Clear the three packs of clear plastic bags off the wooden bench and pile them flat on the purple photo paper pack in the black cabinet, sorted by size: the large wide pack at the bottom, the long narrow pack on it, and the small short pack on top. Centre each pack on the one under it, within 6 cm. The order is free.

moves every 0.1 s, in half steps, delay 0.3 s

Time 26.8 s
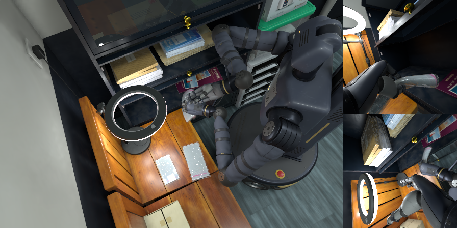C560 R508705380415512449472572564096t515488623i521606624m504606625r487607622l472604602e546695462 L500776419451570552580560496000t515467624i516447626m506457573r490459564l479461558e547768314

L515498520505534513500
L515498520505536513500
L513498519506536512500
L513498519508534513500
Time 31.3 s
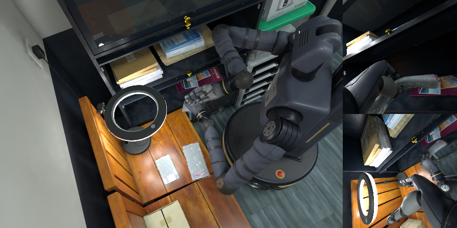C560 R508705380415512449472572564096t515488623i521606624m504606625r487607622l472604602e546695462 L508775431476554580551578462000t515467624i516447626m506457573r490459564l479461558e543762304

hold
hold
hold
hold
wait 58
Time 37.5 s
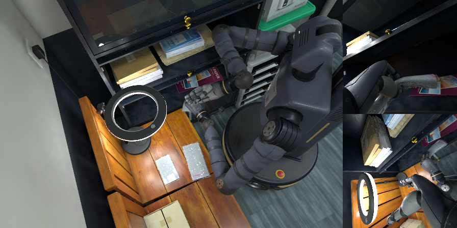C560 R508705380415512449472572564096t515488623i521606624m504606625r487607622l472604602e546695462 L508775431476554580551578462000t515467624i516447626m506457573r490459564l479461558e543762304

hold
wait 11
L501498513500514500500
L501496523500526500500
L500494527500528500500
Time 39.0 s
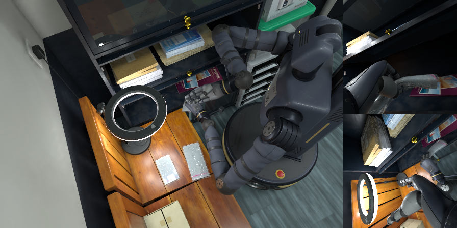C560 R508705380415512449472572564096t515488623i521606624m504606625r487607622l472604602e546695462 L508775431476554580551578462000t515467624i516447626m506457573r490459564l479461558e543762304

L502494528499528502500e549548542
L500498524497528500500e569562558
L499500522498528499500e543542557
L500498524498530499500
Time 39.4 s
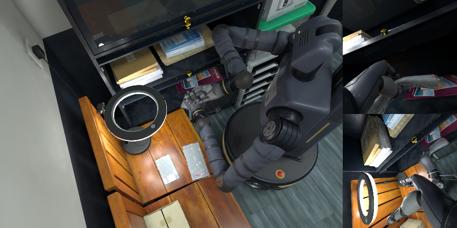C560 R508705380415512449472572564096t515488623i521606624m504606625r487607622l472604602e546695462 L509774436490555583543578454000t515467624i516447626m506457573r490459564l479461558e543763307

L502496528500530500500
L502496528500530500500
L502496528497530500500
L502498528493520500500
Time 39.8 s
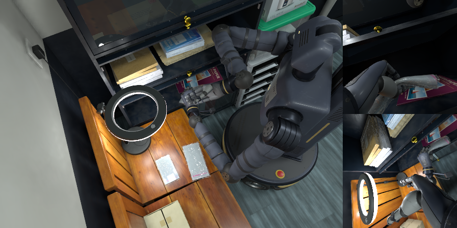C560 R508705380415512449472572564096t515488623i521606624m504606625r487607622l472604602e546695462 L510774441508556583532577445000t515467624i516447626m506457573r490459564l479461558e552772318

L504504530487504498500
L505508528481496496500
L505506528481494496500
L504506530481492496500
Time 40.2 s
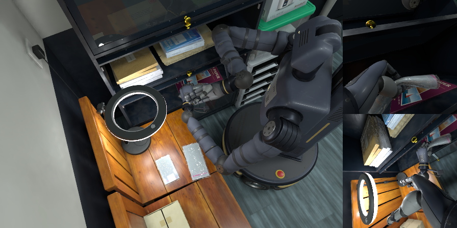C560 R508705380415512449472572564096t515488623i521606624m504606625r487607622l472604602e546695462 L511774447522558578523575438000t515467624i516447626m506457573r490459564l479461558e545770327

L506508529481492496500
L506506529481494499500
L506506529481494499500e468472521
L505506531481494496500
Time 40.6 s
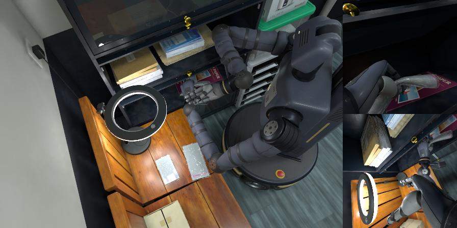C560 R508705380415512449472572564096t515488623i521606624m504606625r487607622l472604602e546695462 L512776453520568570528565429000t515467624i516447626m506457573r490459564l479461558e537764328

L504506530481494496500
L503504520487494498500
L501502508
hold
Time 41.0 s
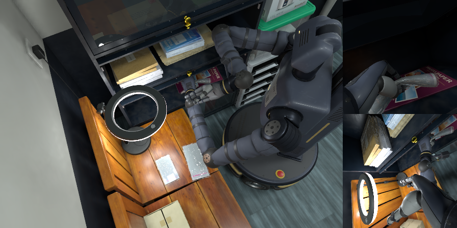C560 R508705380415512449472572564096t515488623i521606624m504606625r487607622l472604602e546695462 L514778460519578559532552421000t515467624i516447626m506457573r490459564l479461558e530759335

hold
hold
hold
hold
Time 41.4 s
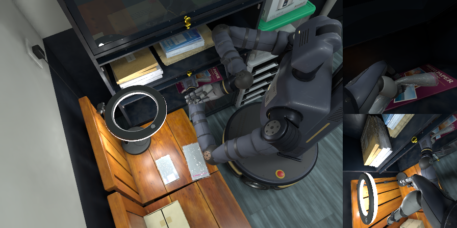C560 R508705380415512449472572564096t515488623i521606624m504606625r487607622l472604602e546695462 L514779461518580558534550420000t515467624i516447626m506457573r490459564l479461558e531759337

hold
hold
hold
L498502528498492496500
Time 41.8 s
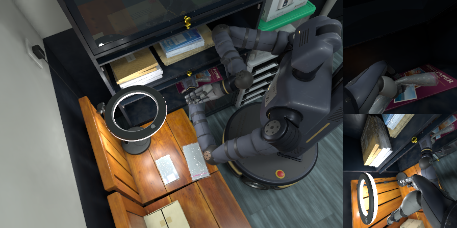C560 R508705380415512449472572564096t515488623i521606624m504606625r487607622l472604602e546695462 L514779461518580558534550420000t515467624i516447626m506457573r490459564l479461558e531759337

L496506558497484490500
L497508581496478488500
L494512589498472486500t500496500
L495512597499470484500e543502606
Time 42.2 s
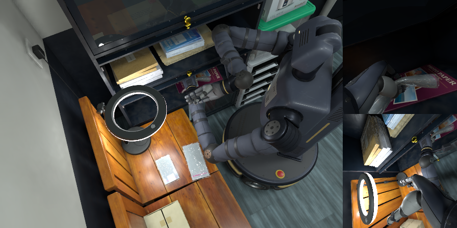C560 R508705380415512449472572564096t515488623i521606624m504606625r487607622l472604602e546695462 L513779465517580558538549421000t515467624i516447626m506457573r490459564l479461558e532760339

L495514597497470483500e529482601
L502520577493474483500e523478585
L510530551488478479500e519480563
L516538519483486476500e504484532
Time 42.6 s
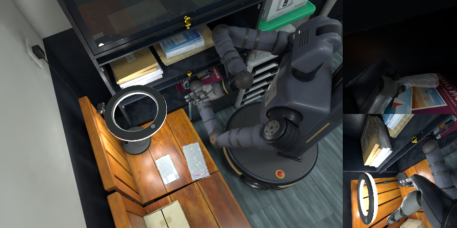C560 R508705380415512449472572564096t515488623i521606624m504606625r487607622l472604602e546695462 L512782487515579560560541431001t514468625i516447626m506457573r490459564l479461558e542761364

L521538495480494476500e489484509
L519538484481498479500e480486498
L516534484483498483500e478484497
L514526488488500486500e481486499
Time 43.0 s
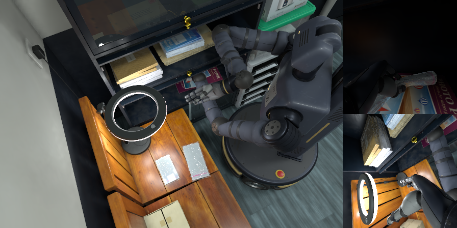C560 R508705380415512449472572564096t515488623i521606624m504606625r487607622l472604602e546695462 L515789492521582554571525434001t514468625i516447626m506457573r490459564l479461558e544758373

L509516491491500491500e487488501
L503508495495500494500
L501502498
hold
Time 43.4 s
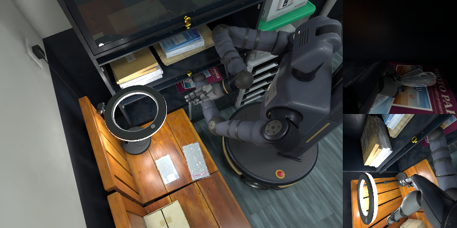C560 R508705380415512449472572564096t515488623i521606624m504606625r487607622l472604602e546695462 L519795489530584545574509433001t514467625i516446626m506457573r490459564l479461558e540755372

hold
hold
hold
hold
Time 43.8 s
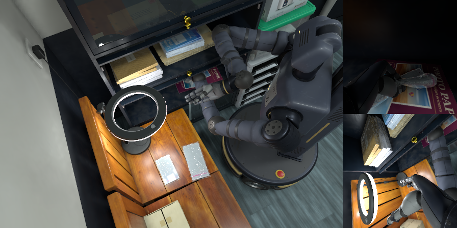C560 R508705380415512449472572564096t515488623i521606624m504606625r487607622l472604602e546695462 L519796489531584544574507433001t514467625i516446626m506457573r490459564l479461558e539754372

hold
hold
hold
hold
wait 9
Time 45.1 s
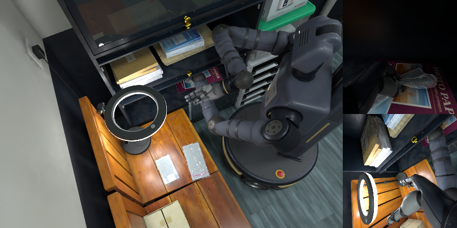C560 R508705380415512449472572564096t515488623i521606624m504606625r487607622l472604602e546695462 L519796489531584543574507433001t514467625i516447626m506457573r490459564l479461558e539754372

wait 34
Lt501497499i500501500
Lt501511502i499485503r500501501l500500501
Lt501533501i498461502m500500501
Lt501541497i499451497r500500502
Lt501536494i500458493r500500501
Lt500525493i501471491
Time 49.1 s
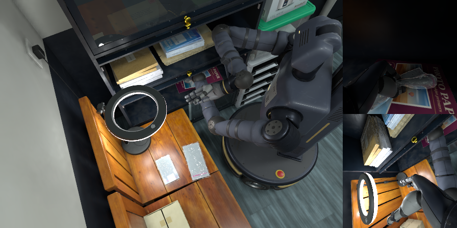C560 R508705380415512449472572564096t515488623i521606624m504606625r487607622l472604602e546695462 L519796489531584544574507433011t514474627i516439628m506457573r490460565l478461559e539754372

Lt500511497i501490497
Lt500501500i500499500
Lt500495502i500504502
L500496500
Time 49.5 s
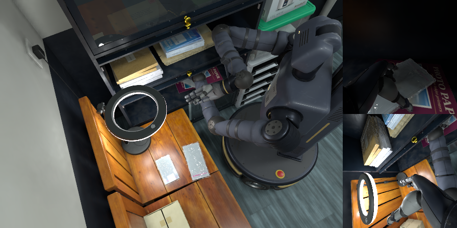C560 R508705380415512449472572564096t515488623i521606624m504606625r487607622l472604602e546695462 L519796489532584543574507433079t515518621i515390622m506457574r490460566l478461559e539754372

L500494500e490492498
L500492500e483488496
L500490500e483488496
L500488500e485488497
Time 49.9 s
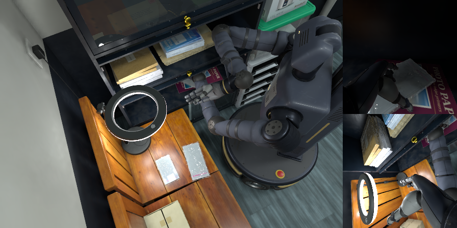C560 R508705380415512449472572564096t515488623i521606624m504606625r487607622l472604602e546695462 L519796489532584543574507433073t515513623i515394624m506457574r490460566l478461559e539754372

L501488498502500501500e487490494
L501486491505498506500e488500482
L504482481507496510500e487510466
L510478465511494515500e485518445
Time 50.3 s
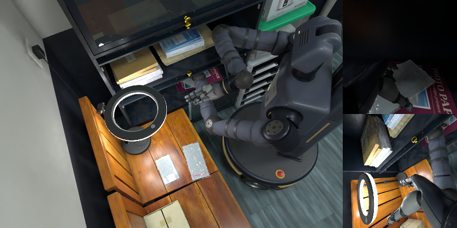C560 R508705380415512449472572564096t515488623i521606624m504606625r487607622l472604602e546695462 L519793489531584544574507433072t516513623i515394624m506457574r490460566l478461559e535751371

L515474447513492516500e494530429
L520476423512488514500e511546412
L522480406509484511500e524552404
L519484396504482508500
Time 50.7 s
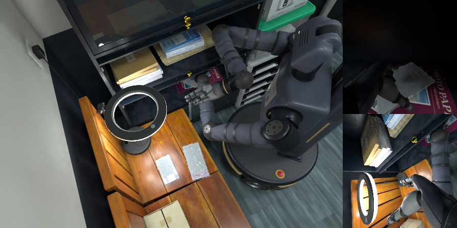C560 R508705380415512449472572564096t515488623i521606624m504606625r487607622l472604602e546695462 L520789482520583551576520438072t516513623i515394624m506457574r490460566l478461559e532755361

L518488395502482504500
L512492393502482501500e543536408
L506498391500480500500e542528410
L501502391497480498500e535516412
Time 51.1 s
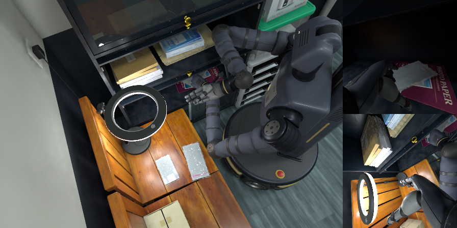C560 R508705380415512449472572564096t515488623i521606624m504606625r487607622l472604602e546695462 L523785463509582557580527447072t515513623i515394624m506457574r490460566l478461559e536763345

L497502393495480497500e530506413
L495504393496478495500e530498413
L493506392496478495500e530490413
L490506393496478492500e528484412
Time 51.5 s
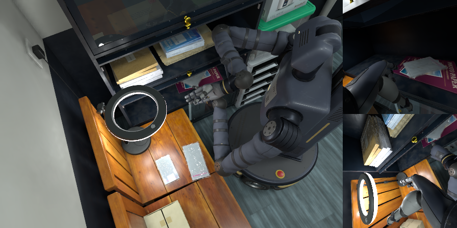C560 R508705380415512449472572564096t515488623i521606624m504606625r487607622l472604602e546695462 L524784438501582557588527461072t515513623i515394624m506457574r490460566l478461559e545769321

L489508394496480492500e527478414
L487508393496480492500e527472414
L487508393496478492500e527464414
L487506393497478490500e526454415
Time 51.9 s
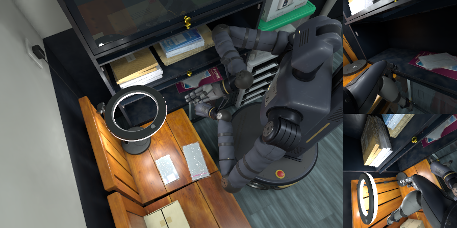C560 R508705380415512449472572564096t515488623i521606624m504606625r487607622l472604602e546695462 L522785418496583556594522474072t516513623i515394624m506457574r490460566l478461559e550767307

L487506393499478492500e526446415
L487506393497478493500e524436417
L488506396497480493500e521426422
L488506396499480492500e519416425
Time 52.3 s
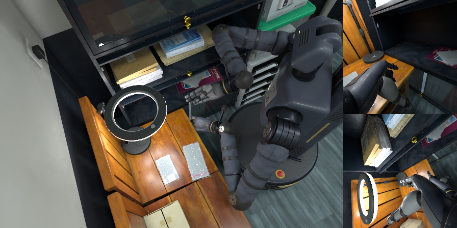C560 R508705380415512449472572564096t515488623i521606624m504606625r487607622l472604602e546695462 L519786394493585553598516488072t515513623i515394624m506457574r490460566l478461559e555759288

L489508394499478492500e514408432
L487506393499478492500
L488506396499480492500
L489506401500480493500
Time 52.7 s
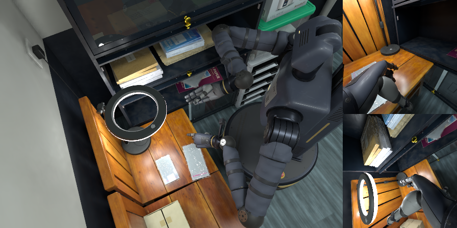C560 R508705380415512449472572564096t515488623i521606624m504606625r487607622l472604602e546695462 L516787372489585551599510503072t515513623i515394624m506457574r490460566l478461559e560743271

L490506407500480493500
L492504421500484493500
L493502441499488494500
L496502468
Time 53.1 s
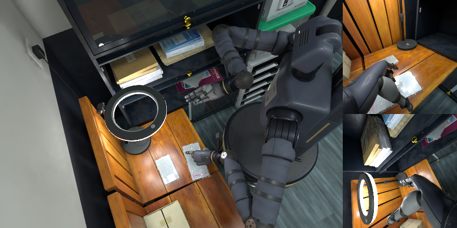C560 R508705380415512449472572564096t515488623i521606624m504606625r487607622l472604602e546695462 L513789348486586549598504520072t515513623i515394624m506457574r490460566l478461559e559714258

hold
L500500500
hold
L499506504
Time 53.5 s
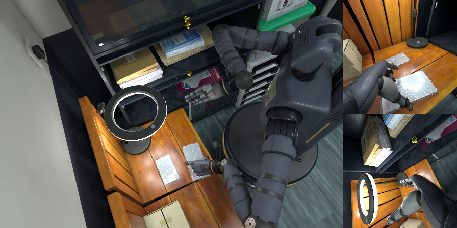C560 R508705380415512449472572564096t515488623i521606624m504606625r487607622l472604602e546695462 L512789340486587548597502525072t515513623i515394624m506457574r490460566l478461559e556704258

L497530515500498503500
L495554524
L497562522
L497558515499500502500
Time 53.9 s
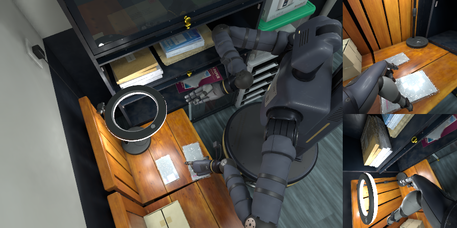C560 R508705380415512449472572564096t515488623i521606624m504606625r487607622l472604602e546695462 L511792341485587548597502526072t515513623i515394624m506457574r490460566l478461559e558709258

L500546507
L500532503
Lt498498501
L504516501t496496501
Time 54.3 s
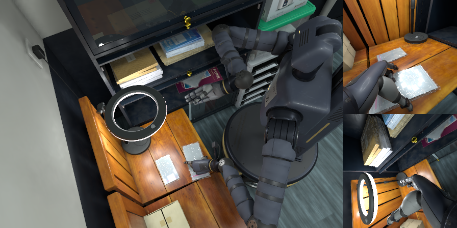C560 R508705380415512449472572564096t515488623i521606624m504606625r487607622l472604602e546695462 L511803345484586548596503526074t517514622i515394624m506457574r490460566l478461559e564726260

Lt494494501
Lt493493502i499501500
Lt494489503i499512502
Lt495482503i499519502
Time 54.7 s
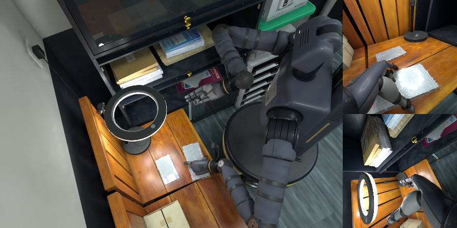C560 R508705380415512449472572564096t515488623i521606624m504606625r487607622l472604602e546695462 L511804344485586548597502526076t520516622i516393623m506457574r490460566l478461559e564726260

Lt495485502i499520502
L503516500t496484503i499519502
Lt495481502i499518501
Lt495482501i499518501
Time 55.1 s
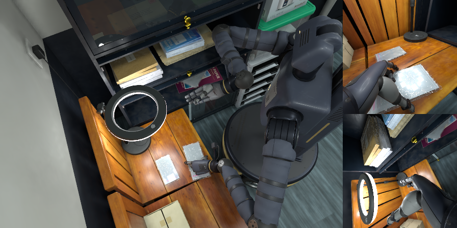C560 R508705380415512449472572564096t515488623i521606624m504606625r487607622l472604602e546695462 L511804345485586548597503525073t519515622i516399624m506457574r490460566l478461559e564726260

Lt494483501
Lt493485501i499516501
Lt492491501i499506501
Lt493477500i500524499m500500498r500500498l501500499
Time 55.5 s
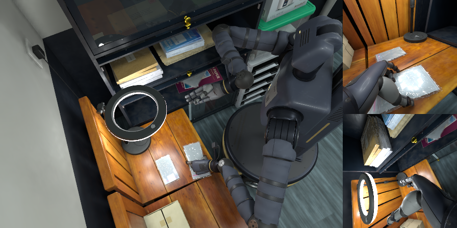C560 R508705380415512449472572564096t515488623i521606624m504606625r487607622l472604602e546695462 L511803345484586548597503526057t523504624i516407625m506457574r490460566l478461559e564726260

Lt495459496i502539494m500500497r500500497l501500497
Lt496448491i503549488m500500497
Lt497452487i504544485m500500497r500500497
Lt497460484i505535484m500500497r500500497l500500498
Lt497472487i505522489m500500497r500500497l500500498
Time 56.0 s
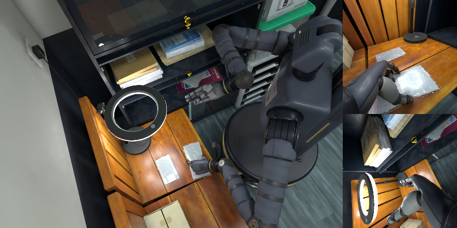C560 R508705380415512449472572564096t515488623i521606624m504606625r487607622l472604602e546695462 L510803345484586548597504526041t524494625i517419625m506457573r490460565l479461558e564726260

L501510498m500500497l500499498
L501508498t496473487i504522489m500500497r500499497l501499498
L501506498t496470485i505523487m500500497l500499498
L501506498t496469484i505525486m500500497r500499497l500499498
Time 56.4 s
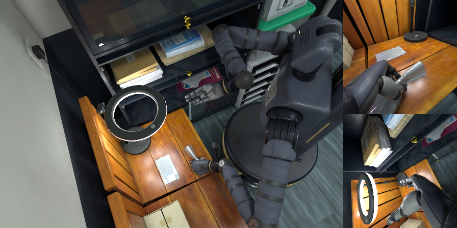C560 R508705380415512449472572564096t515488623i521606624m504606625r487607622l472604602e546695462 L511804345484586548597504526000t525463620i518450618m506456569r490460561l479460555e565727260

L503504500t496468484i506526485l500499498
L503502500500500497500i506527484m500499498r500499498
Lt494468483i506528483
L500502500t493469484r499499499
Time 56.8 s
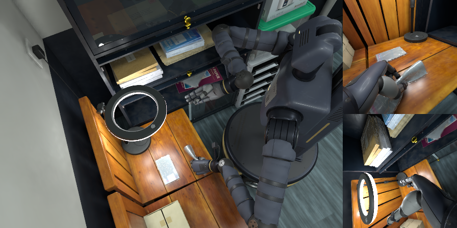C560 R508705380415512449472572564096t515488623i521606624m504606625r487607622l472604602e546695462 L511804344484586548596504526000t526462621i518450620m506456565r490459558l479459553e564727260

Lt492472486i506528483r499498499
Lt488479490i505524486
Lt486488496i504518491m500500499l500500499
Lt485490497i503516492
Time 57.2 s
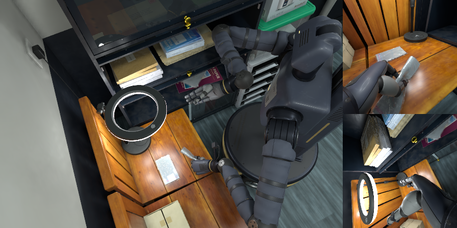C560 R508705380415512449472572564096t515488623i521606624m504606625r487607622l472604602e546695462 L511804344485587548597503526000t534453618i518453621m506455563r490458556l479458551e564726260

Lt484494499i502512495
Lt483498501i501508497
L500498500t483501502i501504499
L500494500t482504503i500501500
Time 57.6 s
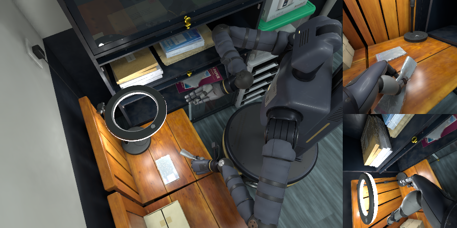C560 R508705380415512449472572564096t515488623i521606624m504606625r487607622l472604602e546695462 L511804344485587548597503526000t534452618i518454622m506455562r490457556l478458550e564726260

L500490500t483505503i500500501m500500501l500500501
L500486500t483506503i500499501m500500502r500501501
L501486498m500501503r500501503l501501503
L500486500t493500500m500501504r500502504l501501503
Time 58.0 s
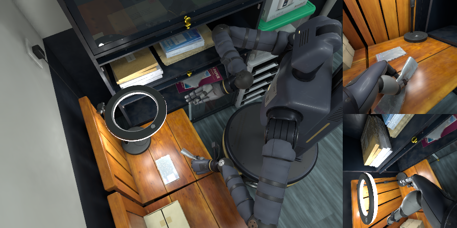C560 R508705380415512449472572564096t515488623i521606624m504606625r487607622l472604602e546695462 L511803345485587548597503526000t532455620i517451623m506455562r490457556l478458550e564726260

L499484502494500501500i500503499m500501504r500501504l501501503
L499478502487498501500i500502500m500500504r500501503l501501503
L499470504482498502500t499498500m500500504r500501503
L497464508477498501500l500501502e486514510
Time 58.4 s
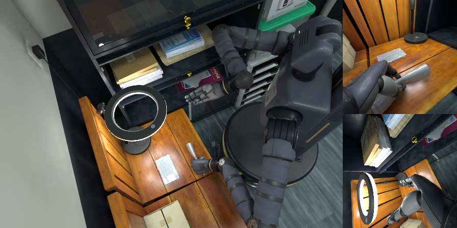C560 R508705380415512449472572564096t515488623i521606624m504606625r487607622l472604602e546695462 L511800344485587547597503526000t517464624i517447626m506456565r490458558l478459553e563723259

L490454515474498506500m500500502r500501502l500500502
L482448522473498510500t500496499i501505499m500500502
L476448527479498512500r500500502
L476458527485500511500t500495499l501500501
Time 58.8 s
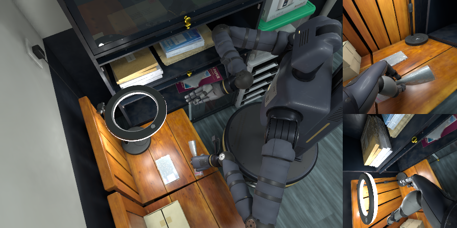C560 R508705380415512449472572564096t515488623i521606624m504606625r487607622l472604602e546695462 L510793345483593534596508527000t515466625i516445626m506456570r490459562l478461556e560727262

L486476517490500507500
Lm500500501
hold
hold
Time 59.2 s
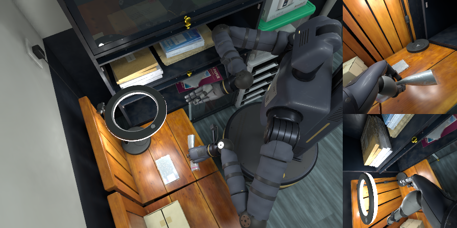C560 R508705380415512449472572564096t515488623i521606624m504606625r487607622l472604602e546695462 L505784350475595520595520525000t515466625i517448626m506456572r490459564l479460558e558737268

hold
hold
hold
hold
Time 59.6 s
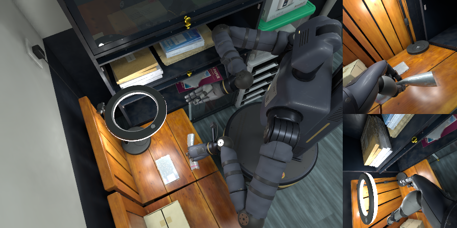C560 R508705380415512449472572564096t515488623i521606624m504606625r487607622l472604602e546695462 L505783350474595519594520526000t515466625i517448626m506456573r490459564l479460558e558737268

hold
hold
hold
hold
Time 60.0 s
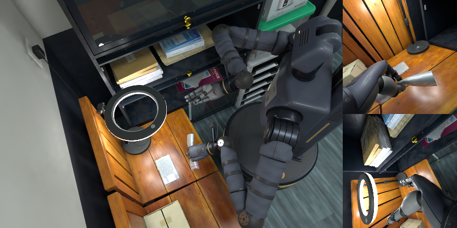C560 R508705380415512449472572564096t515488623i521606624m504606625r487607622l472604602e546695462 L505783350474595519594520526000t515466625i517448626m506456573r490459564l479460558e558737268

hold
hold
hold
hold
